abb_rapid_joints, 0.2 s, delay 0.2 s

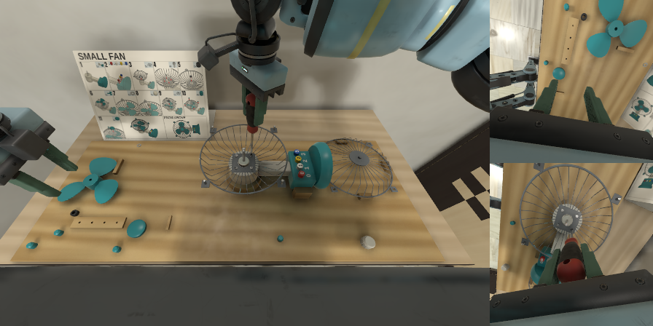R joints 134 14 -91 84 -76 93 127, 519 -18 256, 0 2 -100, 83 56 1, 32. L joints 105 77 -57 130 100 -106 -37, 370 352 227, -1 0 -100, 100 -1 -1, 46. Torso joints 364. Base. Head 0 55. Camera 201 0 514, 58 0 -82, 0 -100 0
T_ROB_R: MoveAbsJ [134.4,13.6,-90.9,84.1,-76.0,93.0,127.1], vmax, fine, tool0;
T_ROB_R: g_MoveTo 32.4;
T_ROB_L: MoveAbsJ [104.7,76.9,-56.5,130.0,99.6,-106.5,-36.9], vmax, fine, tool0;
T_ROB_L: g_MoveTo 45.7;
Set_torso [363.8];
Set_base [0.0,0.0,0.0];
Set_head [0.1,54.7];

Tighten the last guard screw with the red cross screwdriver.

T_ROB_R: MoveAbsJ [133.1,13.4,-88.2,83.5,-77.1,95.7,96.4], vmax, fine, tool0;
T_ROB_R: g_MoveTo 0.0;
